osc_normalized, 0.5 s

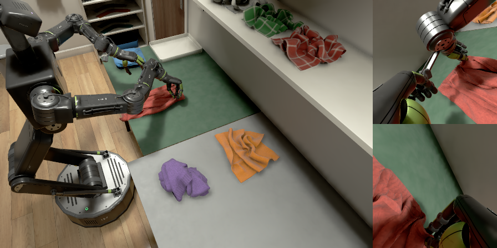R 622 -65 854, 0 -42 -91, 100 -5 2, 0, tips 15 32 124, 22 46 124, 3 46 125, -12 47 122, -27 49 110. L 460 119 948, 23 -10 -97, -90 35 -25, 62, tips 15 -8 125, 21 -85 125, 4 -86 125, -12 -85 122, -28 -88 109. Base. Camera 231 -1014 1803, 28 59 -76, 90 -43 0

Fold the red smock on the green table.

[0.012, 0.140, -0.115, -0.168, 0.009, 0.008, 1.00, 0.000, 0.000, 0.000, 0.000, 0.000, 0.000, 0.000, 0.000, 0.000, 0.000, 0.000, 0.000, 0.000, 0.000, 0.000, 0.000, 0.000, 0.000, 0.000, 0.000, 0.000, -0.29, 0.000, 0.000, 0.000, 0.000, 0.000, 0.000, 0.000, 0.000, 0.000, 0.000, 0.000, 0.000, 0.000, 0.000, 0.000, 0.000, 0.000, 0.000]
